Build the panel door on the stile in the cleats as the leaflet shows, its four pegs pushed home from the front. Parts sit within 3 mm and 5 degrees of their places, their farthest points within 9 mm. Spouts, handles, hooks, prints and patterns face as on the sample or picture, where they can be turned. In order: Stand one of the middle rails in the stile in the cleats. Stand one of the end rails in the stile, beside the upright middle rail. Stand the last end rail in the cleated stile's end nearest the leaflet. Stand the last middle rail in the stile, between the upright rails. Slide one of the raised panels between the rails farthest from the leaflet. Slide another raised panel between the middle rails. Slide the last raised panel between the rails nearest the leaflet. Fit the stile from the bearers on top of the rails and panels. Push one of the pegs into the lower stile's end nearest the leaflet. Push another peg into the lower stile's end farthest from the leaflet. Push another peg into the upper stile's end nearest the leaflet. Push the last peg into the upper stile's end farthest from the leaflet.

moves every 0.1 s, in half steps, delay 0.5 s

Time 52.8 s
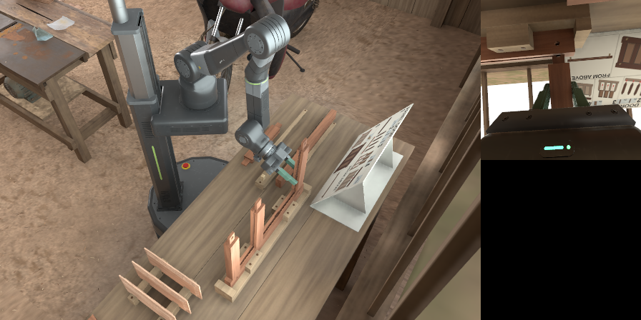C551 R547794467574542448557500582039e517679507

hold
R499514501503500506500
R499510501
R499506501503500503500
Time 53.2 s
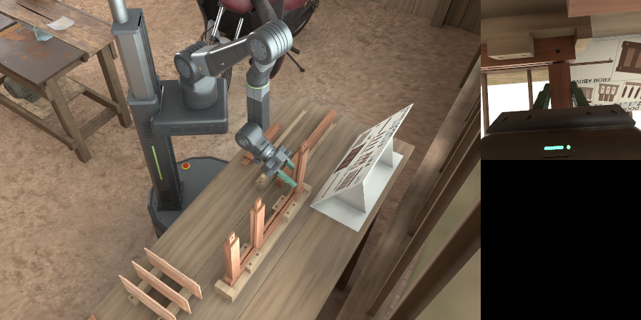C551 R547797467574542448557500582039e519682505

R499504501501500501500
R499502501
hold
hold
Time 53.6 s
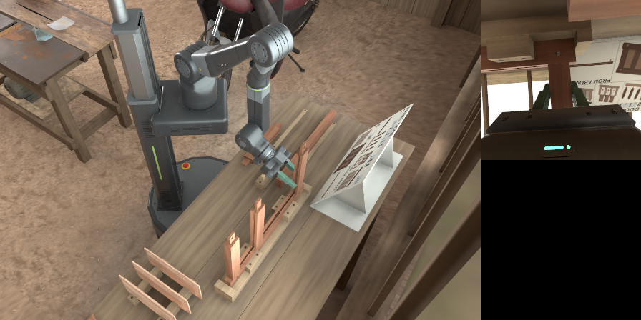C551 R547797467574542448557500582039e519683505

R499502501501500501518
hold
hold
hold
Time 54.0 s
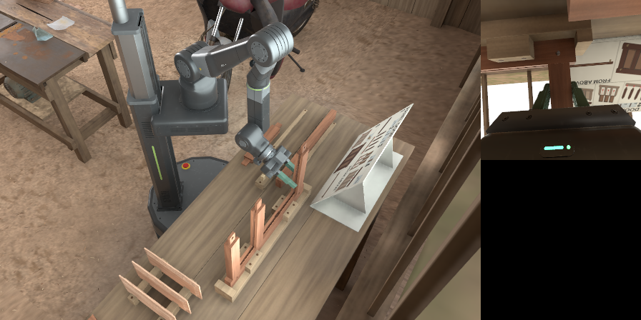C551 R547797467574542448557500582039e519682505

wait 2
R496496504
R481488515
R463480529
R452478543508504500500
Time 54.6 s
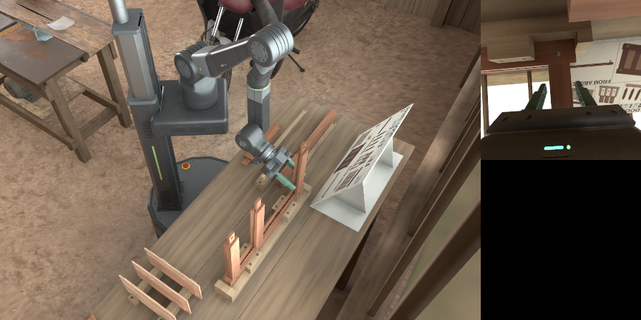C551 R547798467574543448557500582057e519682505

R453482552520508502500
R466492553530510503500
R477504546534514504500
R486510542534516504500
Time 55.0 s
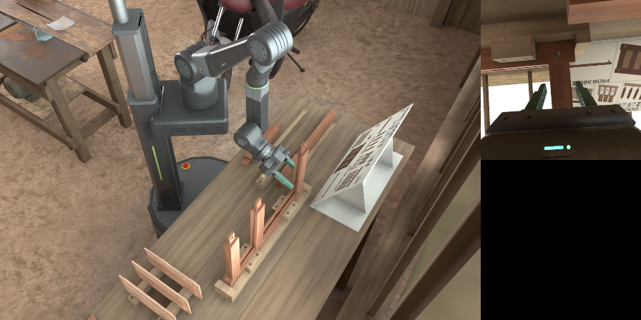C551 R543796470574543448557500582057e517680505

R490512540536516503500
R490514540537516504500
R490512540536516505500
R491510543534516504500
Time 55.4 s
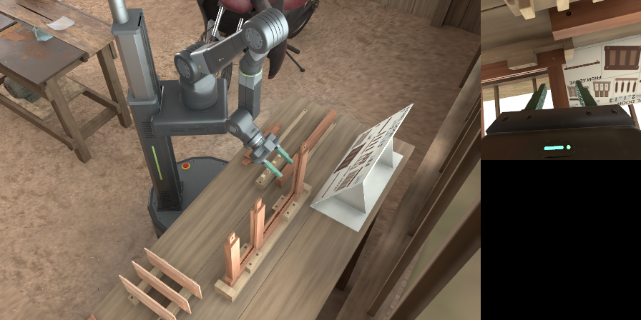C551 R535794480569554452564485576057e515673511

R492510544534516504500
R491510546534518504500
R491508546534518504500
R489508547533518506500
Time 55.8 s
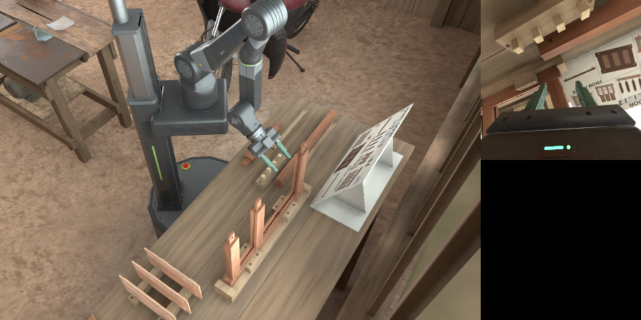C551 R533797488562568460573469561057e514667518

R491510549534518507500
R492510550534520507500
R492510550533520508500
R492510553532520510500
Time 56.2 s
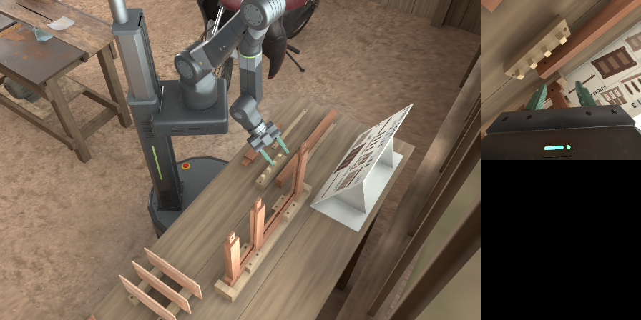C551 R532799498555578471581458541057e513663524

R492510553532520510500
R494510554530522509500
R493510556529522510500
R493510556529524513500
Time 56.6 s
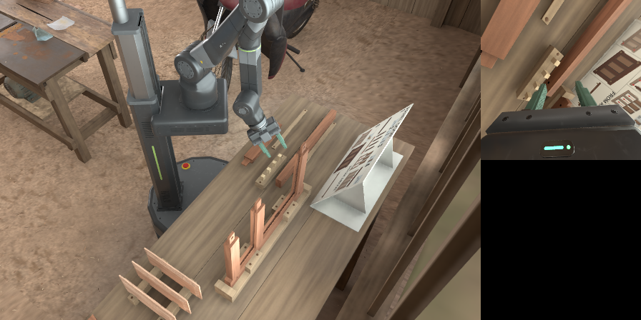C551 R530802509546587486588455515057e513661529

R495508553527524512500
R497506551526524510500
R497506551526524510500
R497506551529524510500
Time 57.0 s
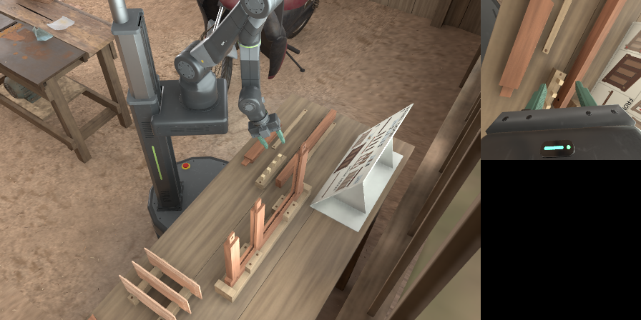C551 R529804519540592497592460494057e514660532

R495506553529524510500
R495506553529524510500
R495506555529522510500
R495512553527520512500
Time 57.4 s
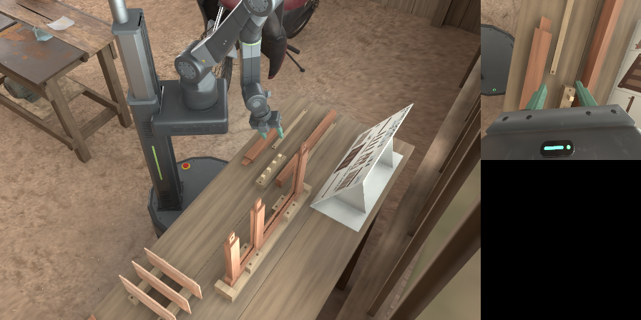C551 R528806530532594509591472471057e516660535

R495518544525518512500
R497522530517512508500
R498524517510506504500
R498518509
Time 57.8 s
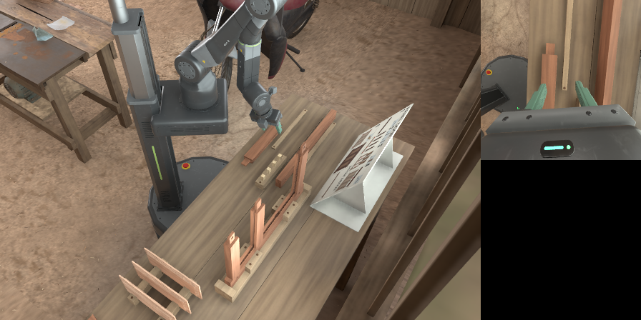C551 R528807541527593524586487451057e518662533

R499510504501502499500
hold
hold
hold
